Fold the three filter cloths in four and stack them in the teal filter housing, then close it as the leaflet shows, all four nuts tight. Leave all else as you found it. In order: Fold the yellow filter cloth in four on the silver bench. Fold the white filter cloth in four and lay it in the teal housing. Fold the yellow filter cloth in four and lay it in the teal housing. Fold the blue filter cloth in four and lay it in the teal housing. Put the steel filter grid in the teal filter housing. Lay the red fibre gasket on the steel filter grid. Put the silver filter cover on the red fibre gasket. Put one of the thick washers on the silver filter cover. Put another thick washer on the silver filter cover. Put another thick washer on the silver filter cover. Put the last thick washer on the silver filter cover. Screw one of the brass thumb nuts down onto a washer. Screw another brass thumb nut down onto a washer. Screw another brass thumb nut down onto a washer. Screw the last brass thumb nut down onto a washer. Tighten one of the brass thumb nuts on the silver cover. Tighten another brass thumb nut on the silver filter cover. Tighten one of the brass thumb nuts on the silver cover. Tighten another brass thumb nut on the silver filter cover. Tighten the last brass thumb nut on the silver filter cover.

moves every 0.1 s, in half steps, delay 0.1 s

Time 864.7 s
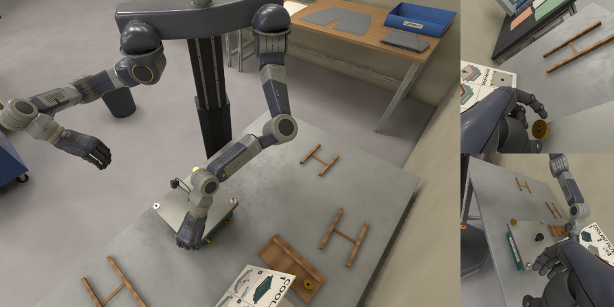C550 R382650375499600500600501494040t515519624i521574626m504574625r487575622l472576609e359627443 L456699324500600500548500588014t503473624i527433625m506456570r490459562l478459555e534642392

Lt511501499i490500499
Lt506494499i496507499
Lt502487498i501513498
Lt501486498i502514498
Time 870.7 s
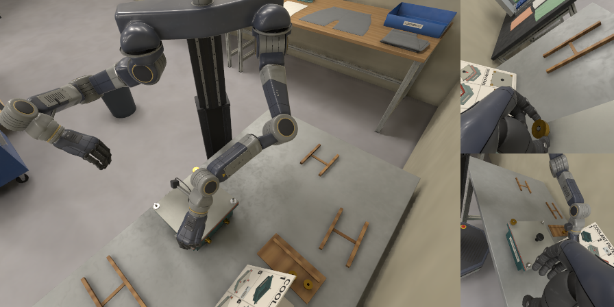C550 R382650375499600500600501494040t515519624i521574626m504574625r487575622l472576609e359627443 L456699324500600500548500588014t515473624i515433625m507456565r490460558l479460552e534642392

Lt500491498m500499498r500499499l500499499
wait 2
Lt501495499i501505499m500501502r500501501l500501501
Lt500504500i500496500m500501503r500501503l500501502
Lt500505500i500495500m500501504l501501503
Lm500500503r500500503
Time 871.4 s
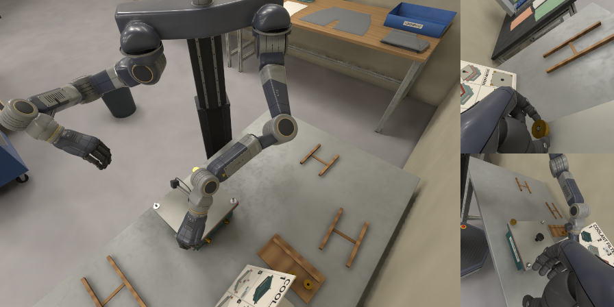C550 R382650376499600500600501494040t515519624i521574626m504574625r487575622l472576609e359627443 L456699324500600500548500588014t515473624i515432625m507456564r490460557l478459552e534642392

Ll501500502
Lm500500502r500500502
Lt500499500i500502500l500500501
Lt501494499i501506499m500500502l500500501
Lt501488498i501512498r500500501
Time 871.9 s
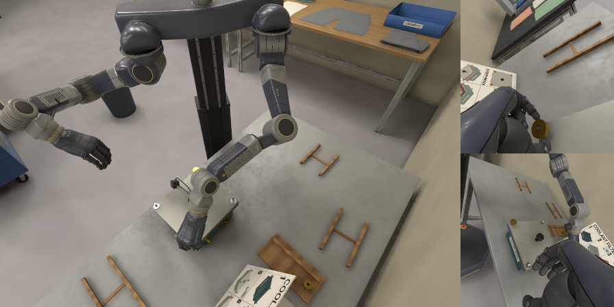C550 R382650375499600500600501494040t515519624i521574626m504574625r487575622l472576609e359627443 L456700324500600500548500588021t515478624i515428625m507456568r490460561l479460555e534642392

Lt501486498i502514498
Lt498488498i502513498l500500501
Lt497488497m500500501r500500501
Lt496488497i503512496
